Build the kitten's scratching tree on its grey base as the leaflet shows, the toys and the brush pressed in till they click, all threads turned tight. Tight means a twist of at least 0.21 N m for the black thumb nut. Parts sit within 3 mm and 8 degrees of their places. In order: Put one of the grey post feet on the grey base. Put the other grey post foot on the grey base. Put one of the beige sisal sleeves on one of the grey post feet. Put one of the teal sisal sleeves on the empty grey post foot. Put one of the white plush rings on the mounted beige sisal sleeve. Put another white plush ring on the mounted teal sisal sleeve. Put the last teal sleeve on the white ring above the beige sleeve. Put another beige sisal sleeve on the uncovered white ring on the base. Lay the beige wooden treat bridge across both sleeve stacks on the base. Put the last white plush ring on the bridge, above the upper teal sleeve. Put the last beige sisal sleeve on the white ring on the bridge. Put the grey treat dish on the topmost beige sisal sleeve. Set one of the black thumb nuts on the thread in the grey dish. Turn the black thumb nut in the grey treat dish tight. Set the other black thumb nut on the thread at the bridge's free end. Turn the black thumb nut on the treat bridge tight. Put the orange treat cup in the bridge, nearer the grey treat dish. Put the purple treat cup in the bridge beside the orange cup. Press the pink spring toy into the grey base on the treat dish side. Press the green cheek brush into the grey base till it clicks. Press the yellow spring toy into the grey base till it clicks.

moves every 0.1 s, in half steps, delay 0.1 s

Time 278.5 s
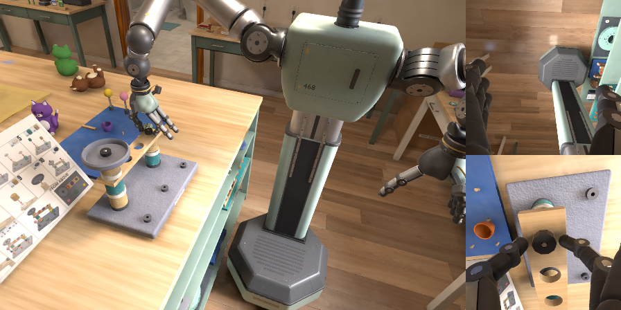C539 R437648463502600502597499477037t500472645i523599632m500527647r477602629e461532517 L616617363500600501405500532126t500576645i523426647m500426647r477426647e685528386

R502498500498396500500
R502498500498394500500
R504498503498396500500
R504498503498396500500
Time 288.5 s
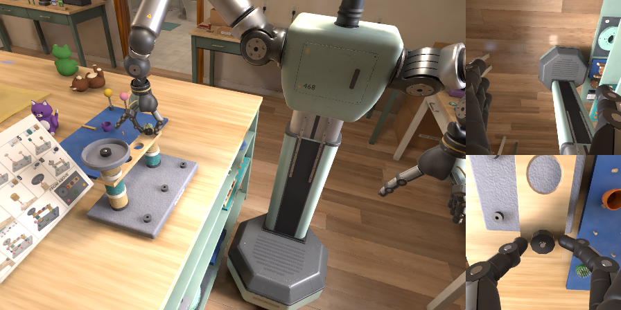C539 R437648463502600501401502517037t500471645i523602629m500526647r477602629e467517501 L616617363500600501405500532126t500576645i523426647m500426647r477426647e685528386

R502498500500502500500t500503500m500498500
R502498502500506500500t500506500m500495500
R502498502500506502500m500495500
R502498502500506502500t500506500m500495500
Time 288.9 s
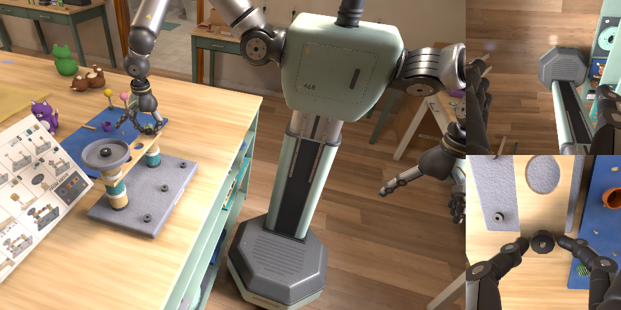C539 R437648463502600501402502519032t500474645i523602629m500524647r477602629e467517501 L616617363500600501405500532126t500576645i523426647m500426647r477426647e685528386

R502498500500506500500t500501500m500495500
R502498500500514500500m500495500
R502498502500548500500t500505498m500494498
R502500502502586500500t500514495i500498502m500483493r500496503
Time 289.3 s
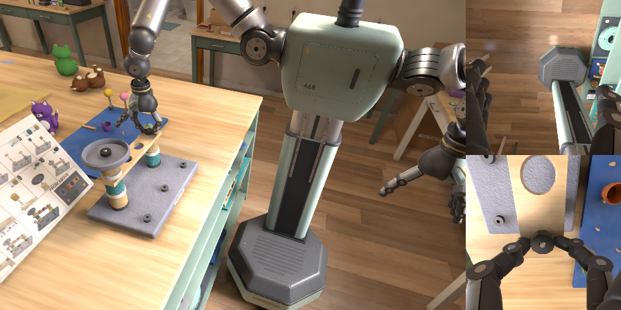C539 R437648462502600501404501529027t500476646i523602629m500520647r477602629e466517502 L616617363500600501405500532126t500576645i523426647m500426647r477426647e685528386

R504500503502604500500t500521492i500496504m500473487r500494505
R502498500502608500500t500522491i500494505m500471486r500494505
R502498500502608500500t500522491i500494505m500471486r500494505
R502496502502606502500i500494505r500494505
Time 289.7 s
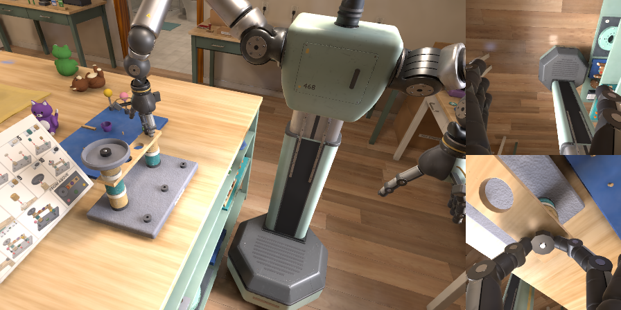C539 R437648463502600501451500587022t500479644i523598633m500518646r477597634e465521507 L616617363500600501405500532126t500576645i523426647m500426647r477426647e685528386

R502496502502604502500i500493505r500493505
R500498502502606500500i500493505r500493504
R500498502502608500500i500493504
R500496502502608500500i500493504r500495503
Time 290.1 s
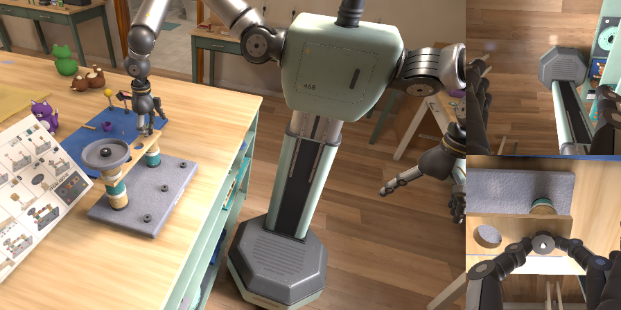C539 R437648463502600501528499596021t500479644i523591638m500518646r477588640e464525511 L616617363500600501405500532126t500576645i523426647m500426647r477426647e685528386

R500498502502606500500t500520492i500493504m500470485r500493504e494514509
R500498502502606500500i500493504r500493504
R502496502504608501500i500493504
R502498502504606501500
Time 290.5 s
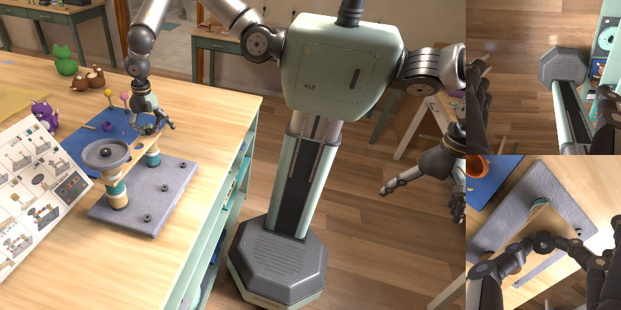C539 R437648462502600501588498547021t500480644i523583643m500519646r477582644e462528515 L616617363500600501405500532126t500576645i523426647m500426647r477426647e685528386

R502498502502606500500r500498501
R502496502502608500500
R502498502502608500500
R502498502502606500500
